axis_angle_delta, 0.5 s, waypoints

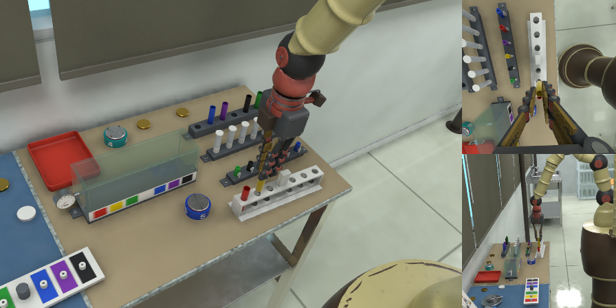R 503 0 133, 0 0 -100, -99 -10 0, 13. Camera 0 447 782, 59 -41 -69, -43 -89 16

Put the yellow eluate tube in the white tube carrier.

position: 0.1 0.0 -1.6; rotation: -1.00 0.08 0.02 0.5; gripper: 0.9
